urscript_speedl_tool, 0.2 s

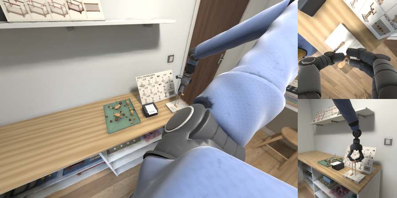R 289 555 748, -13 99 1, 41 4 91, 6, tips 0 -18 159, 15 6 159, -15 16 160. Base. Head -56 40. Camera 723, 0 65 76, 100 0 0

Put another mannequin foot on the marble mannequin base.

speedl(in_tool([-0.014, -0.001, 0.074, 0.01, 0.64, -0.02]), a=5)
rq_move(255)
set_thumb([0.000, 0.000, 0.000])
set_index([0.000, 0.000, 0.000])
set_middle([0.000, 0.000, 0.000])
set_base([0.000, 0.000, 0.00])
set_head([0.00, 0.00])
